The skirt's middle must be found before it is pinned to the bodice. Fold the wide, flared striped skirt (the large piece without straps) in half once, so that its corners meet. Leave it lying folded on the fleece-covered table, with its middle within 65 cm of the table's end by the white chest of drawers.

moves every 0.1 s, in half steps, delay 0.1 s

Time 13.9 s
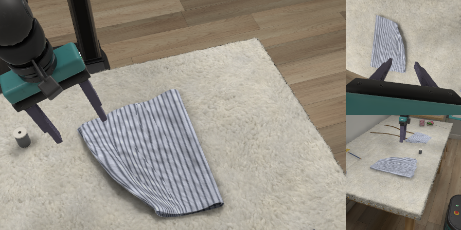C550 R451657377519598508410521460079e429590395

hold
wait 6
R500498500
hold
hold
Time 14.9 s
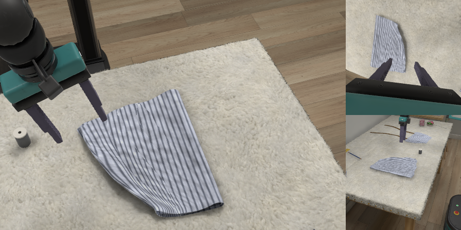C550 R451657377519598508410521460079e429590395

hold
hold
hold
hold
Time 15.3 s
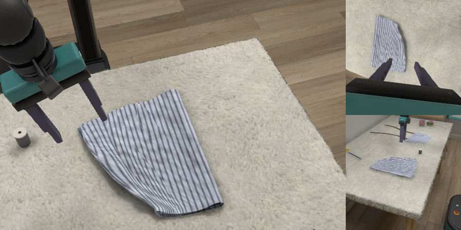C550 R451657377519598508410521461079e429590395

done
